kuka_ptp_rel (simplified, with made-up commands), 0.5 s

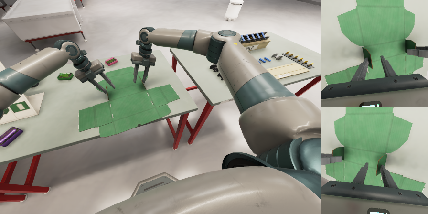R joints 90 25 -94 72 104 -74 41, 722 -81 70, -3 31 -95, 8 -95 -31, 47. L joints 80 29 -78 81 91 -81 54, 706 105 70, 2 -32 -95, 8 -95 32, 47. Torso joints 651. Base. Camera 128 -23 549, 58 -19 -79, -32 -95 0

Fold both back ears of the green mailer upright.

R: PTP_REL {A1 -5.75, A2 -0.49, A3 2.31, A4 -1.49, A5 1.07, A6 5.45, A7 -3.48}
L: PTP_REL {A1 -5.36, A2 -0.47, A3 1.11, A4 -1.42, A5 0.55, A6 7.54, A7 -3.43}
SET_torso({t1 4.5})
